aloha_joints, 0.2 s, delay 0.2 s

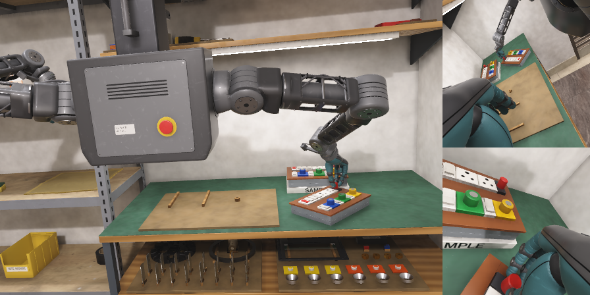R joints 40 83 -69 101 36 -52 86, 476 -546 70, -2 1 -100, 74 -67 -2, 11, tips 14 35 123, 25 62 125, 5 59 124, -10 43 56. L joints 70 121 -52 129 144 -82 -66, 261 381 419, 2 1 -100, -18 98 1, 96, tips 15 12 123, 21 -106 124, 4 -106 125, -13 -107 122. Torso joints 468. Base. Camera -923 -302 538, 97 13 -21, 12 -99 -8
[1.215, 2.108, -0.905, 2.259, 2.513, -1.436, -1.150, 1.00, 0.015, 0.012, 0.123, 0.021, -0.106, 0.124, 0.004, -0.106, 0.125, -0.013, -0.107, 0.122, 0.691, 1.447, -1.212, 1.767, 0.629, -0.911, 1.494, 0.11, 0.014, 0.035, 0.123, 0.025, 0.062, 0.125, 0.005, 0.059, 0.124, -0.010, 0.043, 0.056, 0.468, 0.000, 0.000, 0.000]

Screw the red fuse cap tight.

[1.215, 2.107, -0.905, 2.259, 2.513, -1.434, -1.150, 1.00, 0.015, 0.012, 0.123, 0.021, -0.106, 0.124, 0.004, -0.106, 0.125, -0.013, -0.107, 0.122, 0.812, 1.192, -1.201, 1.593, 0.715, -1.555, 2.106, 0.00, 0.019, 0.056, 0.114, 0.021, 0.048, 0.120, 0.006, 0.052, 0.121, -0.010, 0.042, 0.056, 0.468, 0.000, 0.000, 0.000]
